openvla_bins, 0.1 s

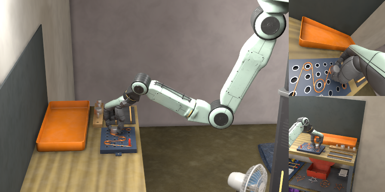R -129 137 2010, -3 92 39, -79 -26 55, 16, tips 20 32 149, 20 79 151, 8 54 76, -13 51 67. Base. Camera 915, 0 -93 -37

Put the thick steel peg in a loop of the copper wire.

128 126 127 128 128 128 36 128 127 128 128 128 128 128 128 128 128 128 128 128 128 128
